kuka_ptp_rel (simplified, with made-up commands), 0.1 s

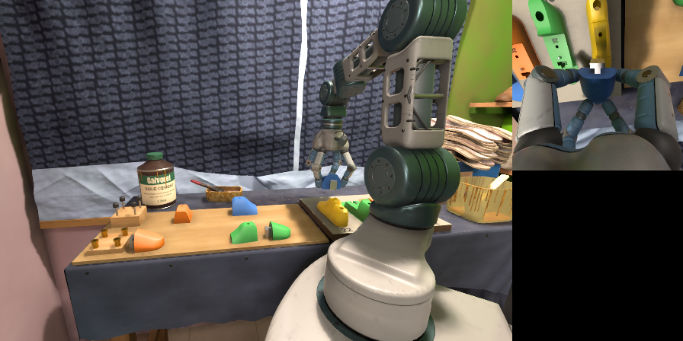R joints 98 -50 -1 118 -1 63 -36, 239 -390 110, 0 1 -100, 98 -20 0, 56, tips 0 -50 157, 50 0 158, 0 25 151, -25 0 152. Torso joints 446. Base. Camera 55 339 324, 51 -82 -25, -85 -53 1

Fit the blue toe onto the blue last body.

PTP_REL {A1 1.68, A2 1.79, A3 1.65, A4 -1.91, A5 0.08, A6 0.09, A7 -4.46}
GRIP(40.8)
